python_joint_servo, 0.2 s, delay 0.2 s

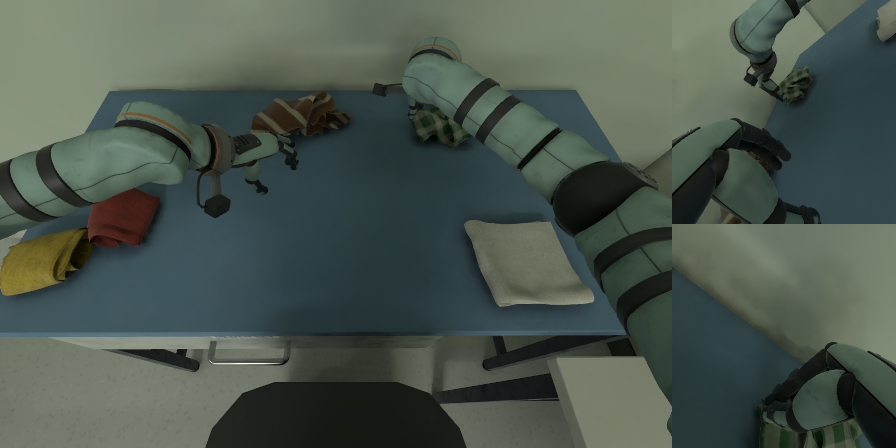R joints 74 31 -49 61 51 -84 86, 721 -169 850, 10 -3 -99, 95 -31 10, 0, tips 14 31 106, 18 42 106, 3 39 106. L joints 58 61 -48 123 70 -62 46, 498 97 903, 15 -14 -98, -69 69 -21, 50, tips 13 -8 104, 18 -71 105, 3 -71 105. Torso joints 195. Base. Head 0 48. Camera 167 0 1298, 52 0 -86, 0 -100 0
right.servo_j([1.286, 0.537, -0.851, 1.071, 0.886, -1.461, 1.498])
right.gripper.move(0.000)
right.move_thumb(0.014, 0.031, 0.106)
right.move_index(0.018, 0.042, 0.106)
right.move_middle(0.003, 0.039, 0.106)
left.servo_j([1.011, 1.061, -0.831, 2.143, 1.223, -1.086, 0.807])
left.gripper.move(0.050)
left.move_thumb(0.013, -0.008, 0.104)
left.move_index(0.018, -0.071, 0.105)
left.move_middle(0.003, -0.071, 0.105)
torso.move(0.195)
base.move(0.000, 0.000, 0.000)
head.move(0.000, 0.839)

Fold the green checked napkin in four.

right.servo_j([1.272, 0.620, -0.862, 1.278, 0.874, -1.535, 1.575])
right.move_thumb(0.017, 0.067, 0.087)
right.move_index(0.015, 0.020, 0.094)
right.move_middle(0.005, 0.028, 0.099)
left.servo_j([1.012, 1.061, -0.831, 2.143, 1.224, -1.087, 0.808])
left.move_middle(0.004, -0.071, 0.105)
